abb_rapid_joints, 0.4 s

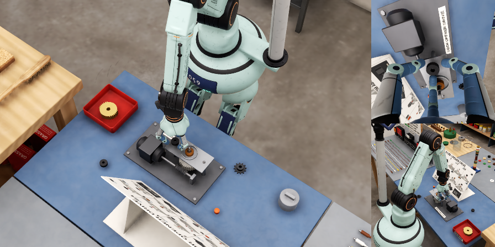R joints -15 25 129 -6 18 -114, 344 99 109, 1 0 -100, -70 71 -1, 39, tips 0 -27 147, 24 14 146, -23 13 147. Torso joints 282. Base. Camera 1095 720 1711, -43 -33 -84, -60 80 0
MoveAbsJ [-15.1,24.8,129.0,-6.4,18.5,-113.7], vmax, fine, tool0;
g_MoveTo 38.7;
Set_thumb [0.0,-27.2,147.0];
Set_index [24.1,13.7,146.2];
Set_middle [-23.4,13.4,146.8];
Set_torso [281.9];
Set_base [0.0,0.0,0.0];

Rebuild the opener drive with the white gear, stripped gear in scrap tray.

MoveAbsJ [-14.9,24.7,129.1,-5.9,18.2,-161.2], vmax, fine, tool0;
g_MoveTo 26.4;
Set_thumb [0.0,-19.8,147.0];
Set_index [18.6,10.7,147.1];
Set_middle [-17.2,9.9,146.9];
Set_base [-0.2,-0.1,0.0];
